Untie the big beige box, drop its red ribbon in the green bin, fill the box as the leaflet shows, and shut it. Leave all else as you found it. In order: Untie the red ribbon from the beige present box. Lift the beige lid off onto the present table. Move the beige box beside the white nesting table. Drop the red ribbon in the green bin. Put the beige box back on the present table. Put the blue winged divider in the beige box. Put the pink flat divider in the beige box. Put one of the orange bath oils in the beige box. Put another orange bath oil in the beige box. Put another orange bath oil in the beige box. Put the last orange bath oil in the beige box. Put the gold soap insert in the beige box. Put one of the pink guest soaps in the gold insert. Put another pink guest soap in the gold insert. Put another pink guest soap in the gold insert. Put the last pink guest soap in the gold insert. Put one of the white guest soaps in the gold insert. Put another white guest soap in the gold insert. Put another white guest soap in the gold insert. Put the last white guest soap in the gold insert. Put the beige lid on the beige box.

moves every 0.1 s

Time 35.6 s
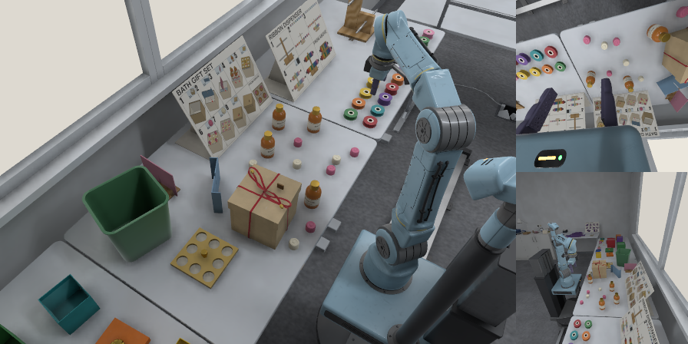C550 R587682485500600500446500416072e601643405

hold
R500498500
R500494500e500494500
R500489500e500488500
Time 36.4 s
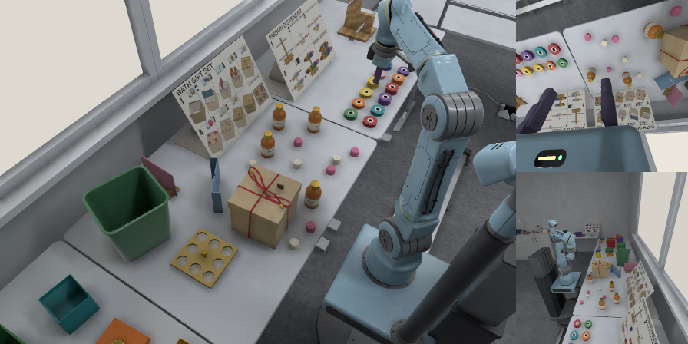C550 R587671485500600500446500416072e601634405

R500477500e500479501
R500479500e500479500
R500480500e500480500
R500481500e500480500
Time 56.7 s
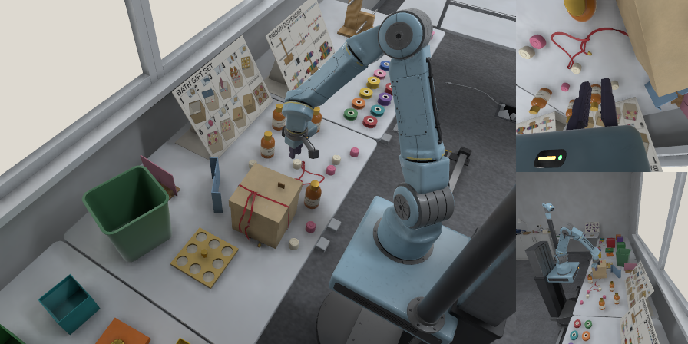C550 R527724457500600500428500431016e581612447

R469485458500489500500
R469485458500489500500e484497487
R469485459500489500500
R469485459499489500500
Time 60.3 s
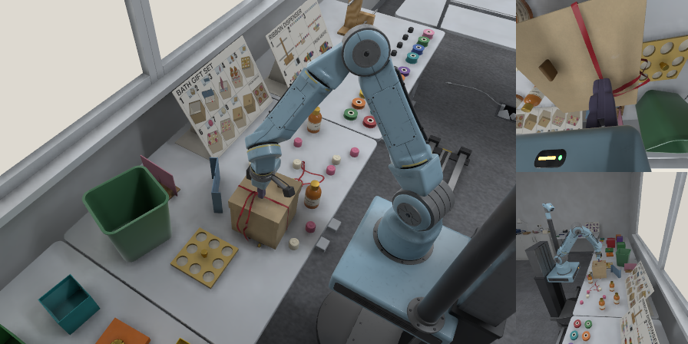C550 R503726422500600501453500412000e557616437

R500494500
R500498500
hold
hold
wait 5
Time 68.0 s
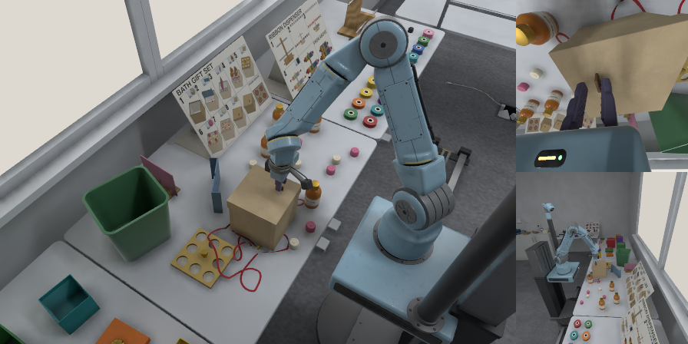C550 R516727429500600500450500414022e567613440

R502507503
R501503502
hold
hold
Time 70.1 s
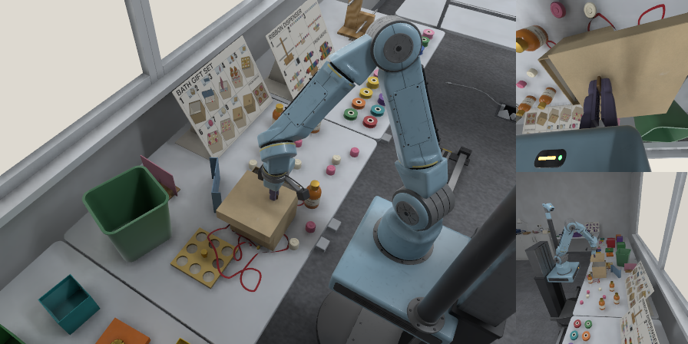C550 R511714408500600500449500414004e567607429

R484509449e468510486
R485508450
R485508450499500500500
R485508449
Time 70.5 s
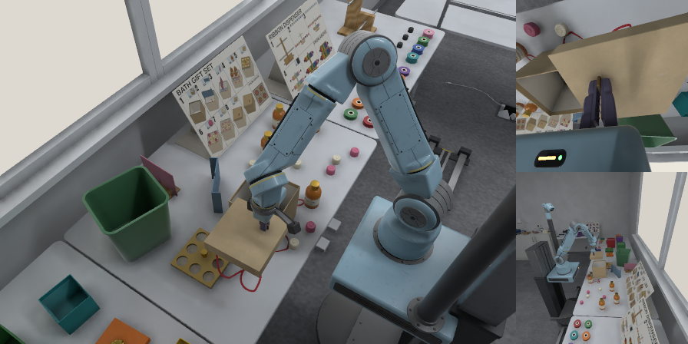C550 R504718386501600499449500414004e553612421

R485508449
R485508449
R485509450499500500500e470517475
R486515453e470521476
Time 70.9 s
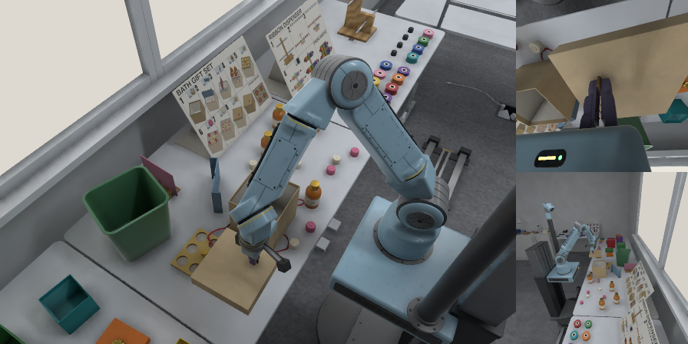C550 R498721366501600499449500414004e540618410

R487522458e470523474
R490531467
R493538477
R497544489
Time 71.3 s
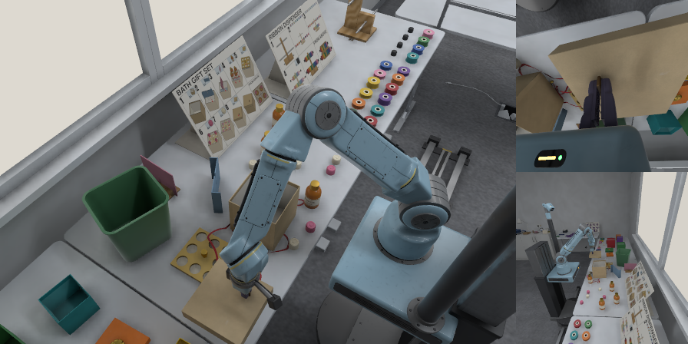C550 R493735349501600499449500414004e527628399

R499546496
R500544499
R500540500e482526492
R500530501e487520496
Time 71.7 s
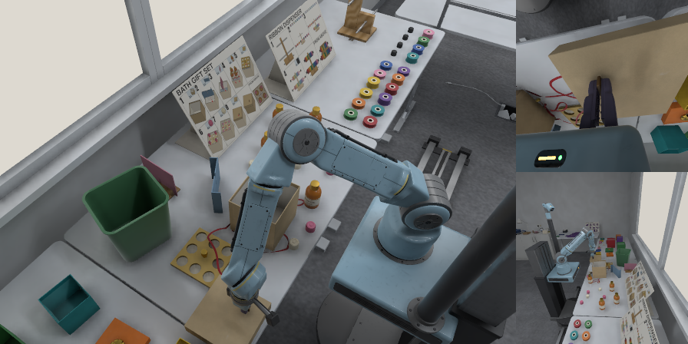C550 R492754348501600499449499414004e518640394

R500518501e492512496
R500511500e496507496
R500508500e497505497
Re499503499
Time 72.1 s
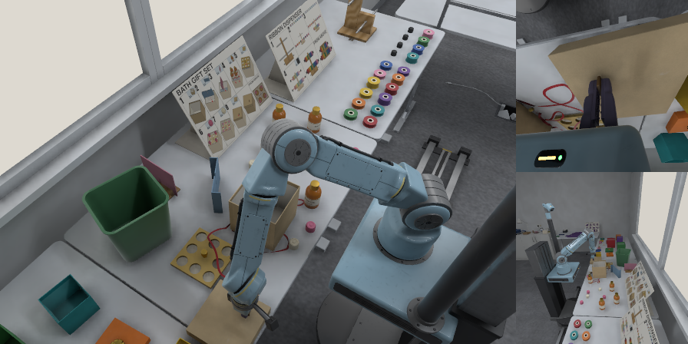C550 R492760348501600499449499414004e516644392

hold
R500500500
hold
R500500500500500500511
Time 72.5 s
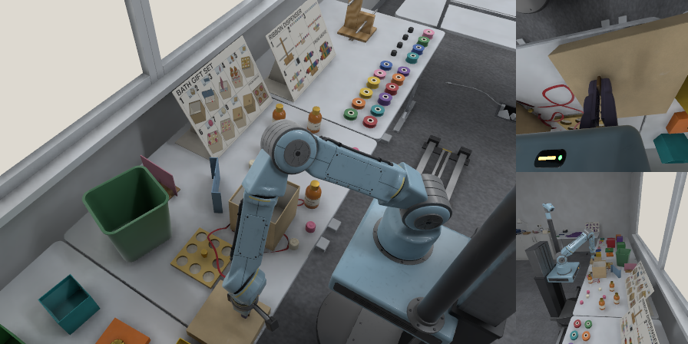C550 R492761348501600499449499414004e516644392

hold
hold
hold
R500499500
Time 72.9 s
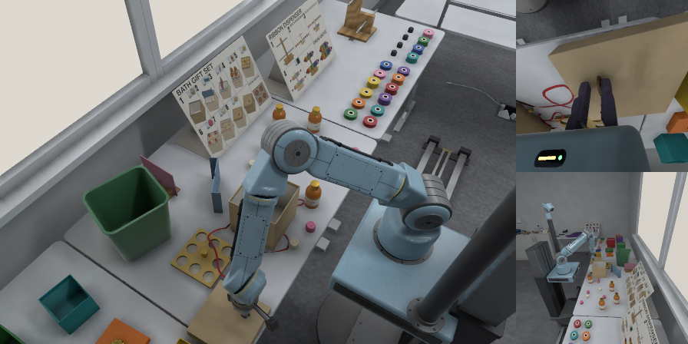C550 R492760348501600499449499414017e516644392

R499494499
R499485497
R499471498
R500458501
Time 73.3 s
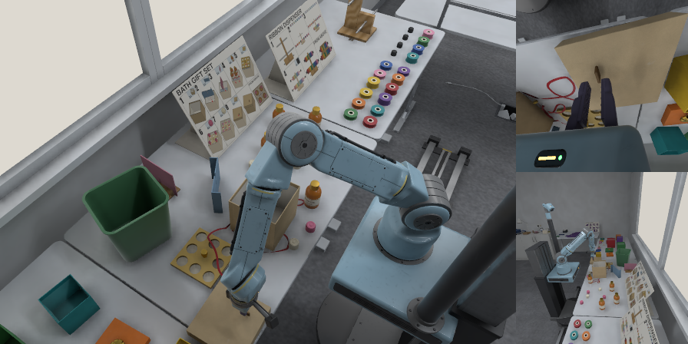C550 R492753347501600499449499414017e518640393

R502454509
R505456518500500499503
R508467533
R510479545500500500500e523478534
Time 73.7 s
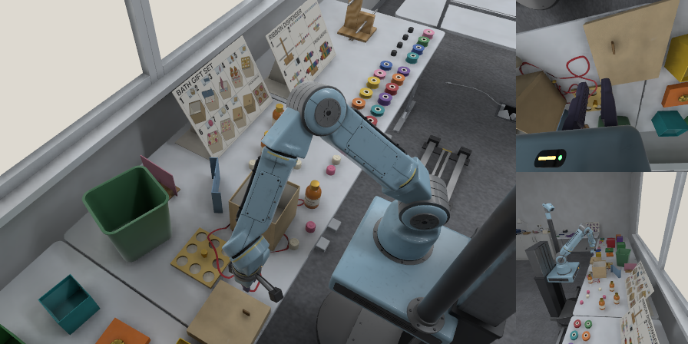C550 R495734358501600499449499414020e529627402

R511488550e522483535
R512492551e523485533
R513492551501500500500e525487531
R512492551
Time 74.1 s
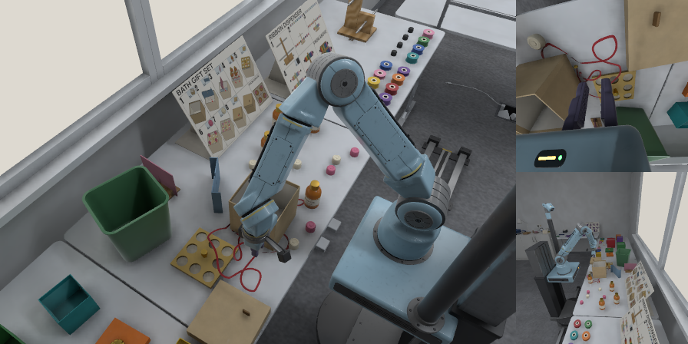C550 R500730380501600499449499414020e539620417

R512492552
R512492553
R512492552
R512492551e527493525
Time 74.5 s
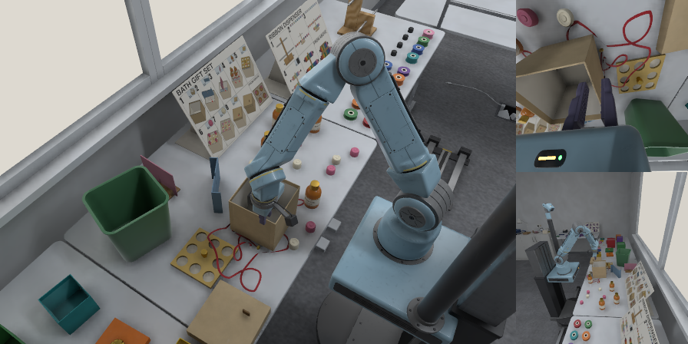C550 R505727402500600499449499414020e552615429

R512492551501500500500e528494524
R513493552e528495523
R512492551e528496520
R512492551e527497519
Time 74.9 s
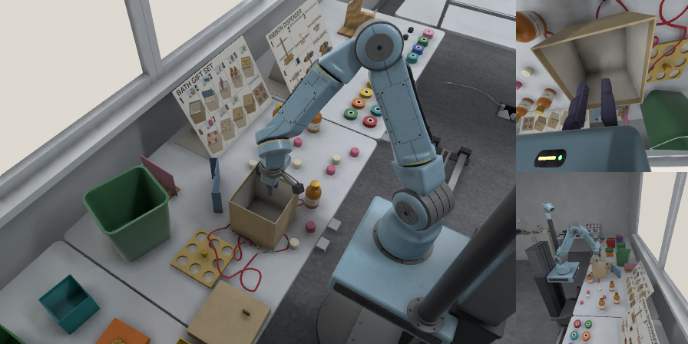C550 R511723425500600499449500414020e564613439

R512493550501500500500e525498517
R511495546e522500516
R507502531
R503509514
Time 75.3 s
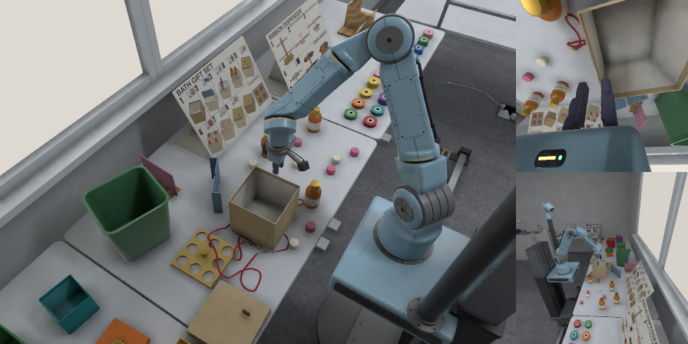C550 R515723441500600500450500414020e573614446

R500509504
hold
hold
hold
hold
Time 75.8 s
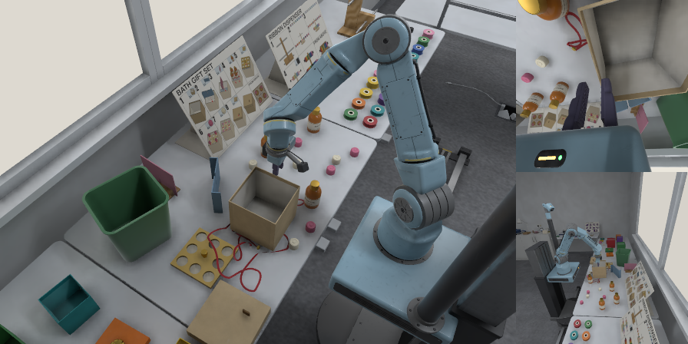C550 R515724442500600500450500414020e571615447

R501506500
R501512500
R500519501
R500522501
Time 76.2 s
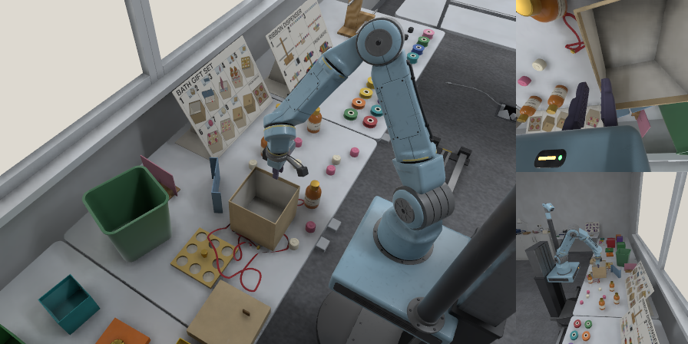C550 R515730442500600500450500414020e569617448

R501520501
R501514501
R501509502
R501505503
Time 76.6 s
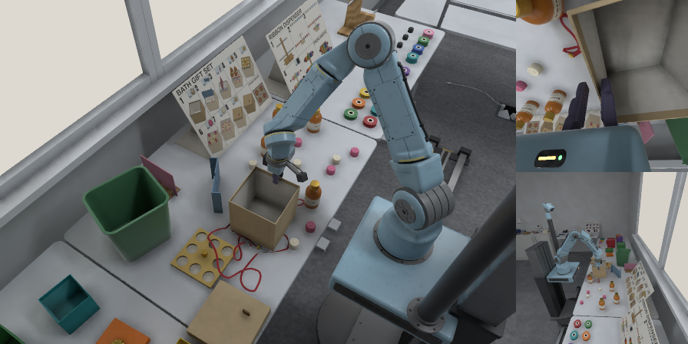C550 R515736443500600500450500414020e565620450

R501502502
hold
hold
R500500500500500500480
hold
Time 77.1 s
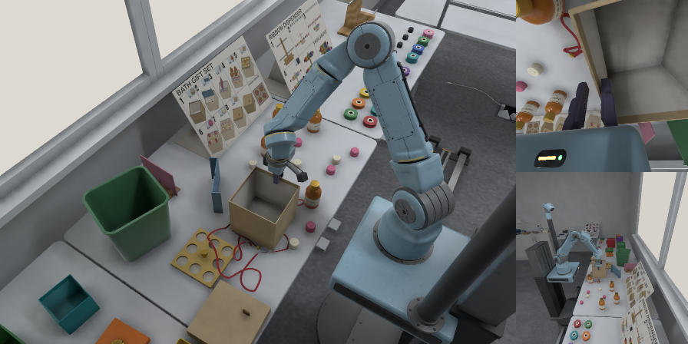C550 R515736443500600500450500414019e565620450

hold
hold
hold
hold
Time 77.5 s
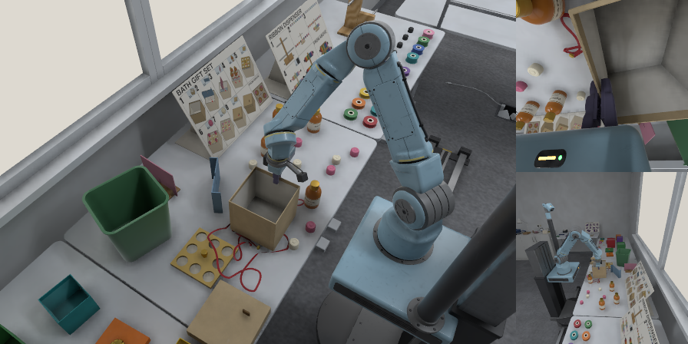C550 R515736443500600500449500414002e564620450

hold
hold
R500492500
R499483499
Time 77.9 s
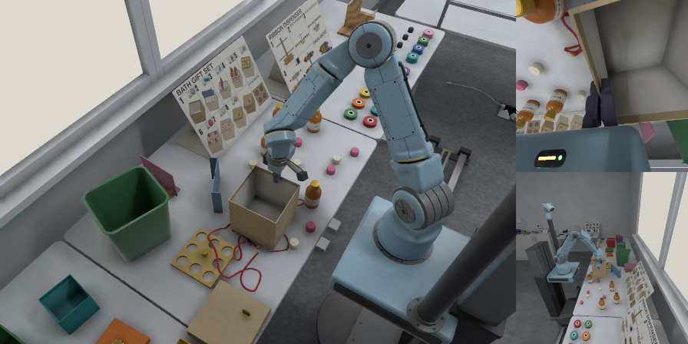C550 R515734443500600500449501414002e565620450

R493472493
R485467485e508488489
R474477475e493496490
R465491467
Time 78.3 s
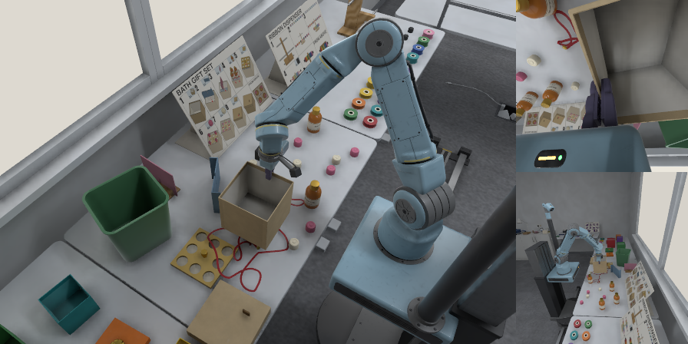C550 R507724435500600501449501414002e567616445

R460499463
R461499462
R462499463
R461499463e468515488
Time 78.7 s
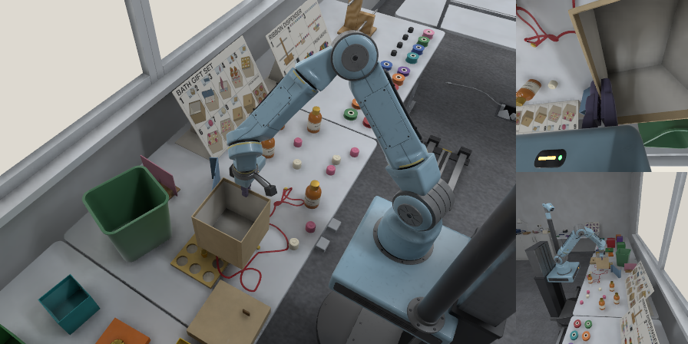C550 R490723419501600501450501414002e552620439

R461499463
R462499463499500500500
R461498462
R461498462
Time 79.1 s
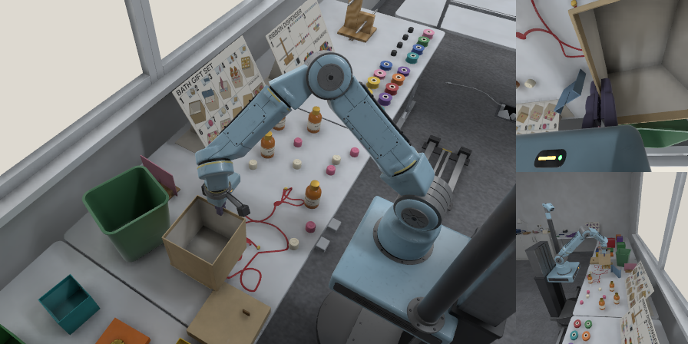C550 R475723405501600500449501414002e538627431

R461499463499500501500
R461499463e470523478
R461499463
R462500463499500500500
